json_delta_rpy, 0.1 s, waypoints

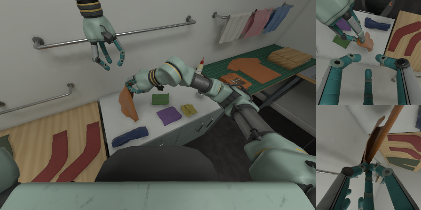R 481 131 761, 35 76 -55, -91 42 0, 0, tips 0 -8 148, 4 5 148, -6 5 149. L 497 185 865, 0 -2 -100, -91 41 -1, 40, tips 0 28 147, 24 -14 147, -24 -14 146. Base. Head 0 52. Camera 102 1 1094, 62 0 -79, 0 -100 0

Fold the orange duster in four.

{"right": {"position": {"x": 2.0, "y": -2.0, "z": 4.0}, "rotation": {"roll": -1.6, "pitch": -0.5, "yaw": 0.0}, "grip": 0.14, "thumb": {"thumb_x": 0.0, "thumb_y": 20.9, "thumb_z": -12.7}, "index": {"index_x": -21.7, "index_y": -13.9, "index_z": -17.5}, "middle": {"middle_x": 24.7, "middle_y": -15.9, "middle_z": -19.0}}, "left": {"position": {"x": -4.0, "y": 10.0, "z": 0.0}, "rotation": {"roll": 0.0, "pitch": -1.2, "yaw": -2.3}, "thumb": {"thumb_x": 0.0, "thumb_y": 0.0, "thumb_z": 0.2}, "index": {"index_x": -0.3, "index_y": 0.3, "index_z": -0.1}, "middle": {"middle_x": 0.0, "middle_y": -0.1, "middle_z": -0.1}}, "head": {"pan": -0.3, "tilt": 0.0}}
